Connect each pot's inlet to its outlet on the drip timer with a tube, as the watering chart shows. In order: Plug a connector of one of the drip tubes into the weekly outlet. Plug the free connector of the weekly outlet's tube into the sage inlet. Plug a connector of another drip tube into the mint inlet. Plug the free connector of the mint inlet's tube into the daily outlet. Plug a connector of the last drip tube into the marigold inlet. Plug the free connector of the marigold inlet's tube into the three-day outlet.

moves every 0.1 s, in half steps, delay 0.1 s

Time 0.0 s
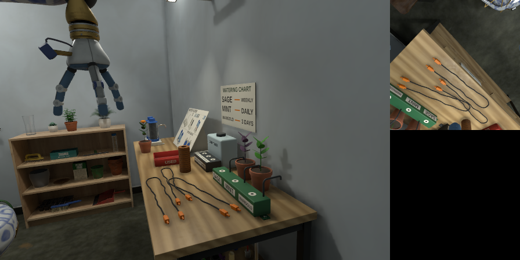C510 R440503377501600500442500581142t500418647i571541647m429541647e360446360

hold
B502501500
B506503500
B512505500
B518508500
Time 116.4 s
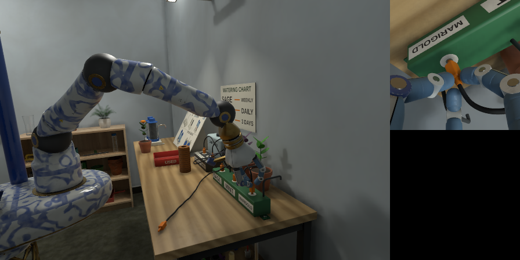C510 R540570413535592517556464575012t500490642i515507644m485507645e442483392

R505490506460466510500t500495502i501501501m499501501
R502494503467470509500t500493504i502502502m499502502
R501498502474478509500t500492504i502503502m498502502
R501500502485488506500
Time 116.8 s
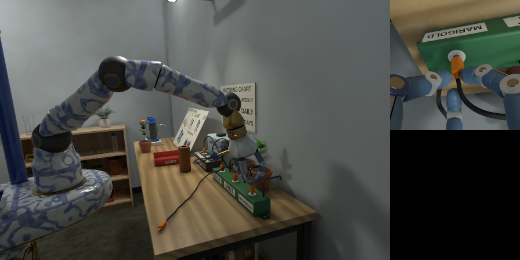C510 R540568414527596499537491592017t500485645i516508645m484508646e446483402

R501502502494496502500t500496501m499501500
R500500500i501501500
hold
Rt500502500i498499500m502499500
Rt500504500i496498500m504498500
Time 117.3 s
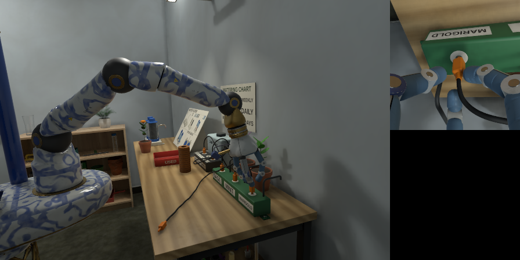C510 R540569414525597495534496594023t500480646i517510646m483510646e448484405

hold
Rt500504500i496498500m504498500
Rt500504500i496498500m504498500
Rt500504500i496498500m504498500
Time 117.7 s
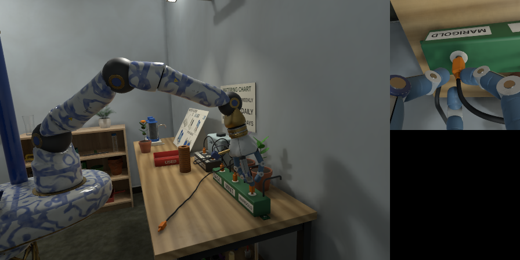C510 R540569414525597495534496594014t500485646i513507646m487507646e448484405

Rt500504500i496497500m504498500
Rt500504500i501500500m504498500
Rt500504500m504498500
Rt500504501m504497500
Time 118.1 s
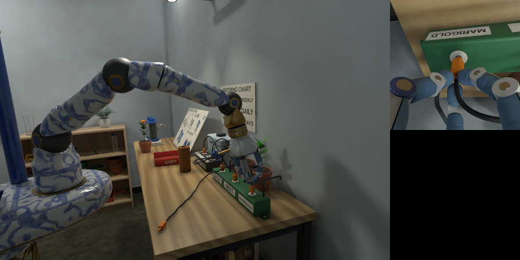C510 R540568414525597495534496594006t500490646i511506647m491505647e448484405

Rt500504500m505497500
Rt500505500m505497500
Rt500501499m506496499
Rt500507496i492496496m508494494
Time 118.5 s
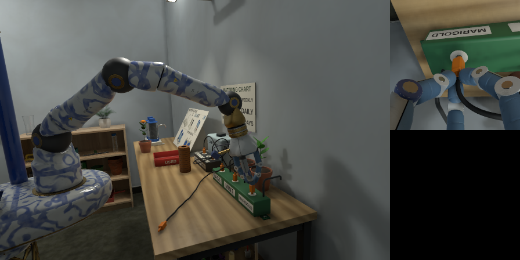C510 R540568414525597495534496594003t500493648i512507647m494505648e448484405

R500504500t500508496i491495496m509494494
R500506500
R500510500
R500516500500498500500m508494495
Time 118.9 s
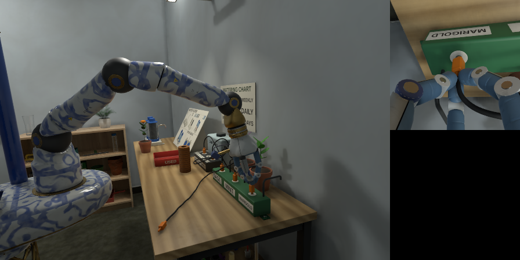C510 R540568414525597495534496594001t500494647i512507646m495504647e448484405

R500522500500496500500
R500528500500490500500
R500534500501486502500
R500538500500482503500
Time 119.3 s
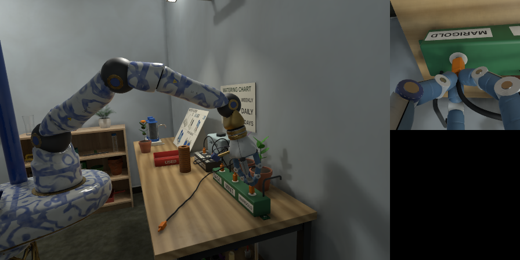C510 R540570414527596497529495596001t500494647i511507646m495504647e448484404

R497538500500478503500
R499542498500476503500i491495496m510493494
R499544498500476503500t500508496i490494496m511493494
R498544501501480504500t500508496i490493495m512492493
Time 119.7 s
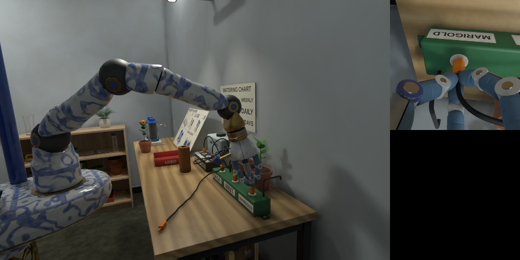C510 R540571413527596501514495599001t500495646i510507645m494505647e448485401

R498542501501484504500t500509495i489492494m513491492
R498534501t500507497i492494497m511493495
R500524503t500505498i494495498m509494496
R500514503
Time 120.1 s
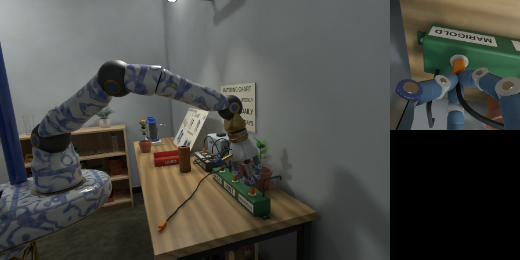C510 R540571413527596503505495600001t500495646i510507645m494505646e447486399

R500508503
R498504501
R498504501
Ri493495497
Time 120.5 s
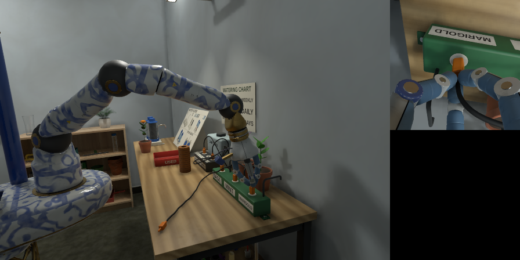C510 R540570414526597503505495600001t500494647i510507646m494504647e447486399

hold
hold
R500500500
hold
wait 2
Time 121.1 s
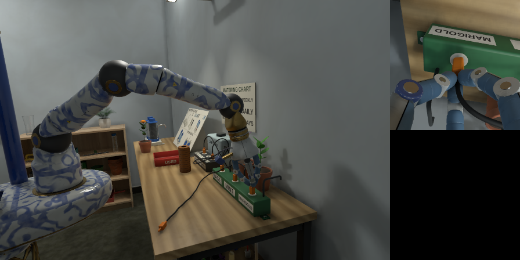C510 R540570414526597503505495600001t500494647i510507646m494504647e447486399

R500500500
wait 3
Rm508495495
R500504500t500498498i499499498m501499497
R498506501t500485500i509505500m488507499
Rt500477500i515508501m481511500
Rt500479500i516509501m480512500
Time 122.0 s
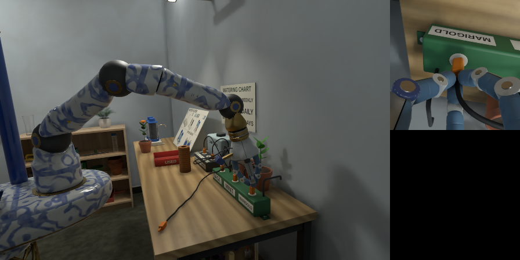C510 R540570414525597503505495600005t500490646i511507645m492504646e447486400

Rt500488500m487508501
Rt500496500i505503500m494503500
hold
hold
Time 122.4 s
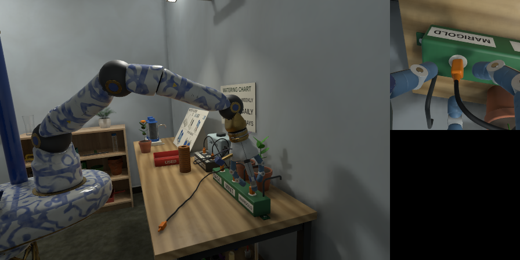C510 R540571414525597503505495600045t500469647i526515647m474515647e447486399

hold
R500496500
R497484500
R492466499
R483440497
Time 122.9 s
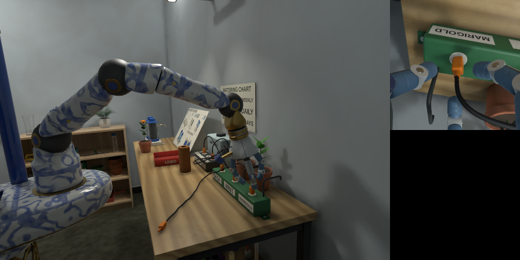C510 R540568414526597503505495600045t500469647i526515647m473515647e447485399

R478416497
R475406496497502502500
R472414499492504503500
R454452502482508509500
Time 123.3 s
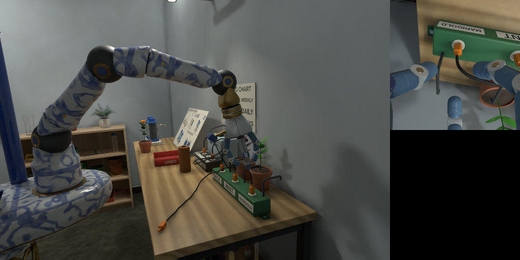C510 R535550413525597501506497600045t500469647i526515647m473515647e441477400

R433494500472514516500
R416522500464518519500
R403536500461518519500
R398540500461516519500e485478541
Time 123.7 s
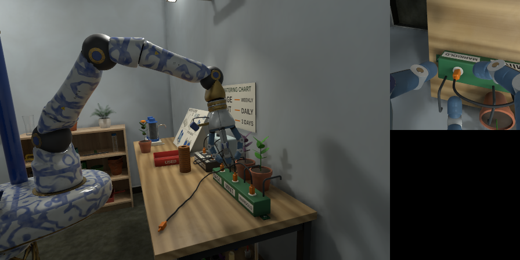C510 R519550413514597478515519597045t500469647i526515647m473515647e435467408

R398542500461516521500
R402546498459516523500
R402550498458516524500
R403554497453516524500
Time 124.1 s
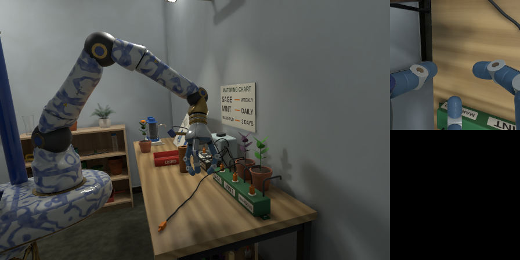C510 R497559412496587451521549585045t500469647i526515647m473515647e432463417

R409556495452518523500
R423564483460516517500
R437568469470510513500
R458558467483506507500e536538501
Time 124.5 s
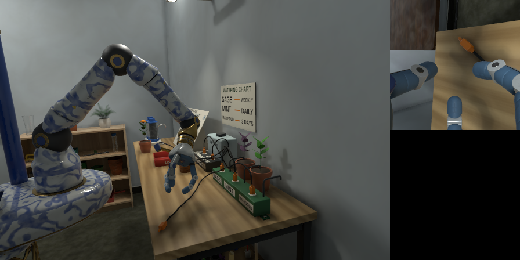C510 R478571408478566428521575563045t500469647i526515647m473515647e440470427

R478544474494502505500
R491524484
hold
R498500501
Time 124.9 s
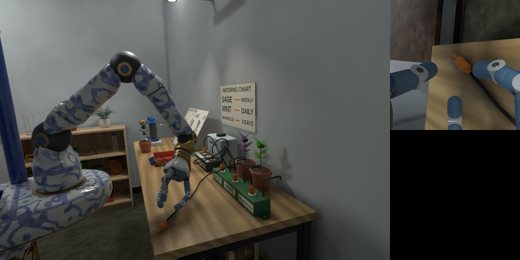C510 R473579403475562425519579558045t500469647i526515647m473515647e445476426

hold
R499500498t500504500i497498500m503499500
R498506494500502500500t500506500i496497500m504498500
R497514485m504498500
R493522478500502500500t500505500i496498500m504498500
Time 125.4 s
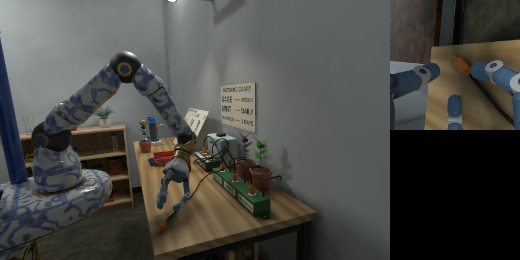C510 R473580402474562426520579558038t500474647i524514647m476514647e445476426

R491526474t500502499i498499499m502499499
R491526474500502500500t500506498i493496497m507496497
R493526478t500501500i498499500m502499500
R494520482t500504499i495497499m505497499
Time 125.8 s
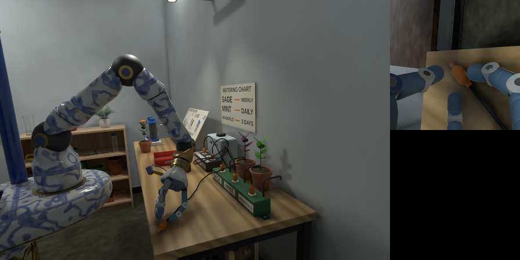C510 R471585398473562426521579558031t500478646i521512646m479512646e447479424

R497512490t500509496i489494495m511494495
R498508497t500498501i501501501m499501501
R499508498
Rt500493503i507505504m493504504
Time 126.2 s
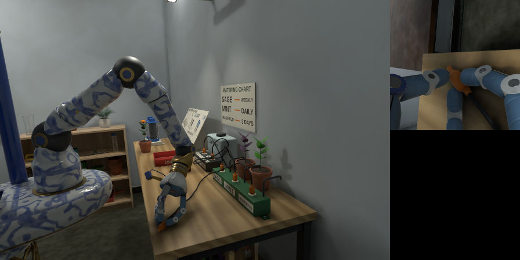C510 R470589395473562426521579558019t500482645i515508644m485508644e449480423

R500502500i504502502m497502502
Rm498502501
Ri502502501m498502501
hold
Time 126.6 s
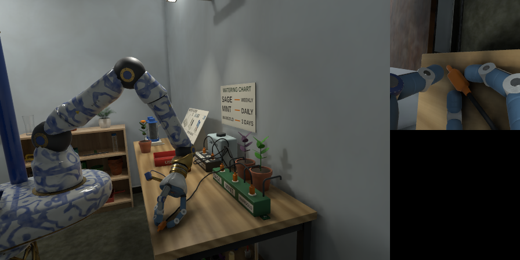C510 R470589395473562426521579558027t500477647i519510646m481510646e449481423

Ri502503501m498503501
R500502500t500504500i498500501m502500501
Rt500509500i493497501m507497501
R500504500t500504500i498500500m502500500
Rt500506497i491496496m509496496
Rt500512495i484492492m516492492
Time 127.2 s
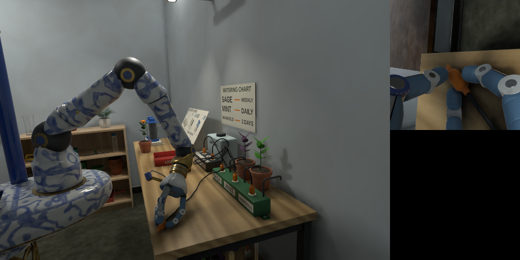C510 R470589395473562426521579558017t500484647i515507647m485507647e449481423

Rt500517492i479489488m521489488
Rt500513494
Rt500509495m520491488
Ri481493489
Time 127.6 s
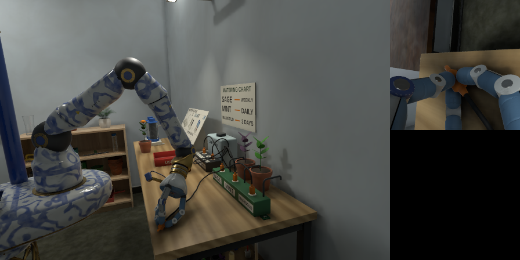C510 R470590395473562426521579558007t500491643i512504645m488505645e449481423

R500496500i480493488m521491487
R501480502499500498500i479493488
R502458506501502494500
R504430519503508488500
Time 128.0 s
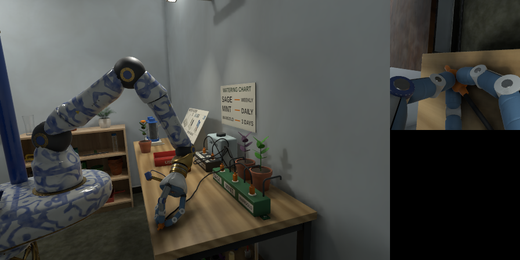C510 R471588395474562426521579558007t500491643i512504645m488505645e448480423

R512412533505514479500e446438498
R520410555509522468500
R528418571513528458500
R533430585516532454500i479494487
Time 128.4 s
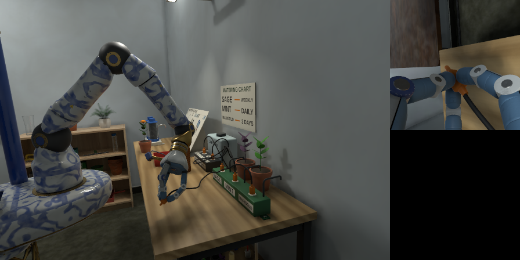C510 R473571403477569431539571558007t500491643i512504645m488505645e437467424

R537440590517534455500
R539446593517532460500i478494487m522492486
R539446593515530464500
R539446593515528467500
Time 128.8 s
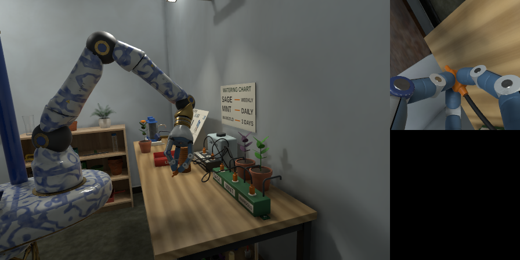C510 R481557423488583445573545552007t500491643i512504645m488505645e428460428

R540446595515524469500
R539448596511522472500
R535452598510520473500
R530456602511520474500i478494487e506508528
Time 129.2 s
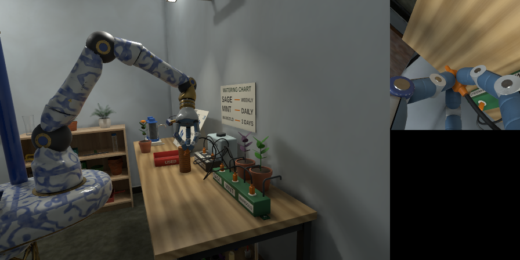C510 R490545444498589455590521539007t500491643i512504645m488505645e426459434

R523462605513522473500i478495487e508510531
R518470609513524473500
R513476612513524473500
R507486614514526472500m523492486
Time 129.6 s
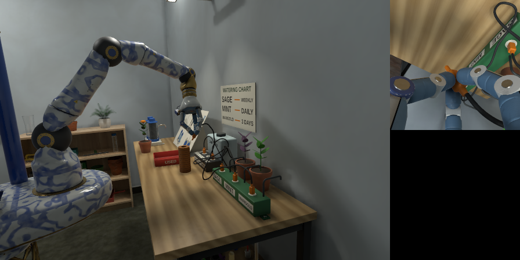C510 R496537464508592461597503526007t500491643i512504645m488505645e428461442

R504496616516528471500t500508496
R503506615517526470500m523493486
R502520610518526467500
R503540605521524465500i477495487
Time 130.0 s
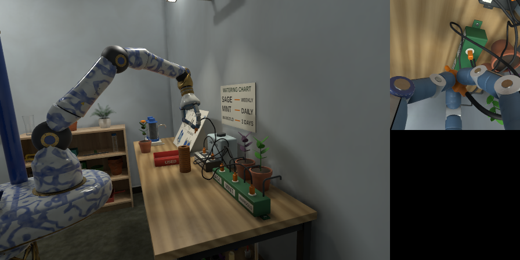C510 R498535493522593469597478502007t500492643i512504645m488505645e428466454

R506562595523520463500
R511582579519512466500e499524538
R520592565518506467500i477495487
R534596549515502474500t500507496
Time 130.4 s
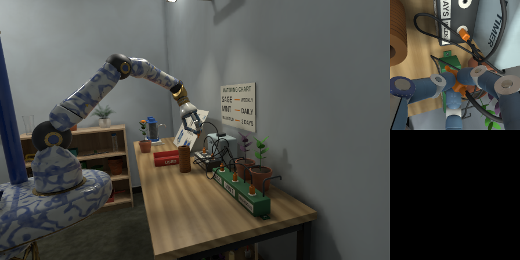C510 R499545512539589476589457483007t500492643i512504645m488505645e427471465

R540590537510500480500
R539566526506500488500
R532542516t500510494i480491487m521490487
R519520506500498497500
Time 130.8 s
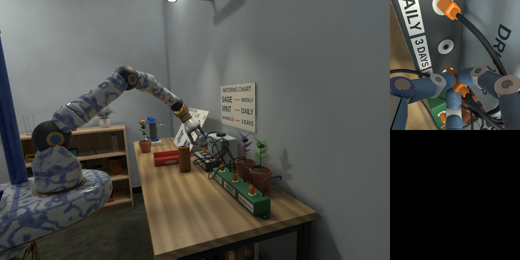C510 R508566524553583483580444476007t500492643i512505645m488505645e430482474

hold
hold
Ri480491488
hold
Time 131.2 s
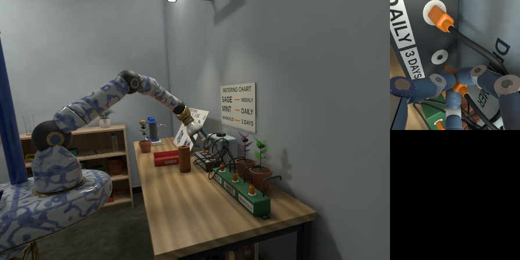C510 R510568525554582483579443477006t500492643i512504645m488505645e432484475

R500500500
R500502500t500511494i478491486m522489486
R500508500t500512493i477490485m523489485
R497512500
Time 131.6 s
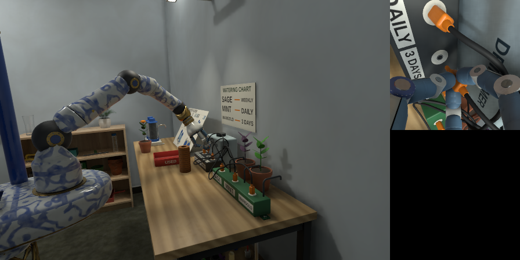C510 R510568525554582483579443477006t500492643i512503645m488505645e432484475

R497516500
R497516500
R500514500501500502500
R500508500
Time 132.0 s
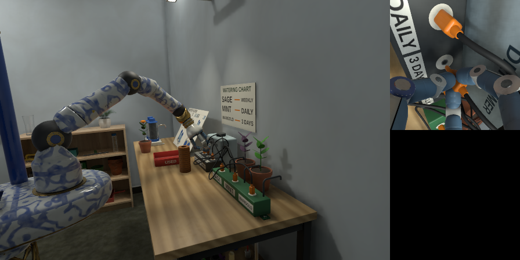C510 R510571525554582483579443477006t500492643i512503645m488504645e432485476

hold
hold
hold
R501500502496500498500t500515490i473488481m527487480
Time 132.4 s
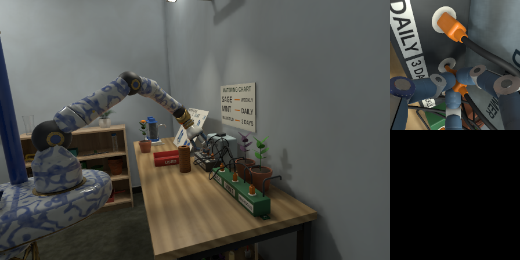C510 R510573525554583484579444476006t500492643i512503645m488504645e432486476

R502500503493500498500t500516490i472487480m528486479
R501504504
R500508503
R500510500
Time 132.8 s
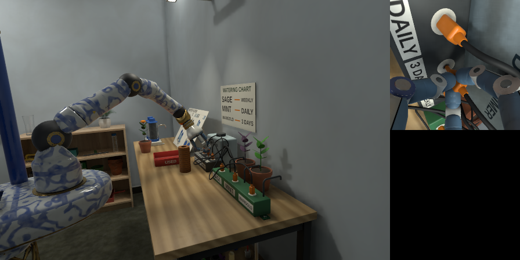C510 R510573525555582482579442478006t500492643i512503645m488504645e432487477

R502510499
R502512499
R502514499
R502514499
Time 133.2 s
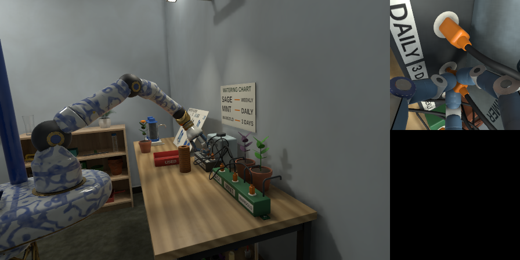C510 R510574525555582482579442478005t500493643i512503645m488504645e432488478

hold
R502510499
hold
hold
R502504499t500513492i475489482m526487482
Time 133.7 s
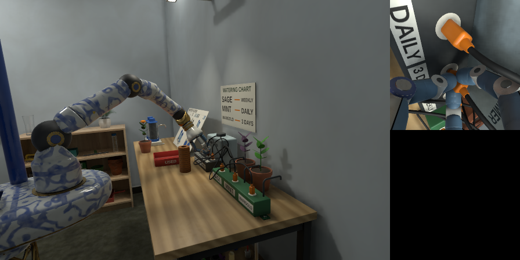C510 R510575526555581482578442478005t500493643i512504645m488505645e432488478

R502500499500500500500t500503498i486495492m515494492
R500500500t500492502i500503499m501502499
R500498500t500488503i505506501m495505501
R503496500498498501500t500487504i505507502m495506501
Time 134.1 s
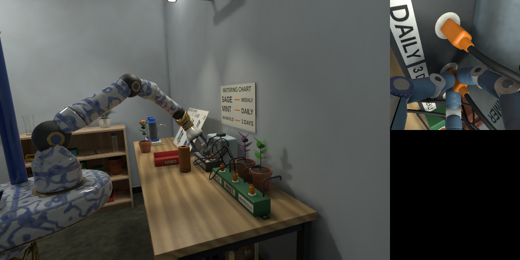C510 R510574526555581482578442478010t500490644i513504645m487505646e432488478

R504492499498494504500t500492502i505507502m496505501
R505488496496482511500t500498501i504506502
R505482496496468518500m499500500
R505478496495462521500i503504501m501499500
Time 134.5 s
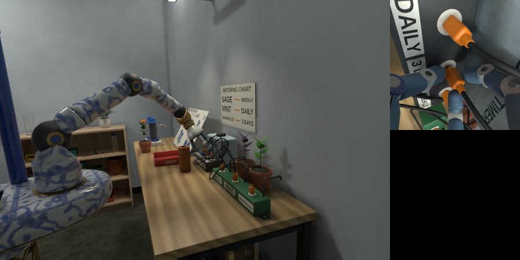C510 R510573525553583484582444485024t500479647i517510647m482511647e433487476

R506476495495458521500m501499500
R504480495497458520500i502502500
R504482495500460517500e527492453
R503488498500466513500i500501500e525498459
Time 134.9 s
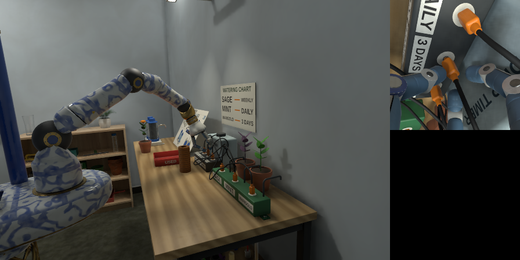C510 R511569525543590497589458517025t500480647i518511647m483510647e437483468

R503494498502474509500e517500473
R500498500502486506500i500501500
hold
hold
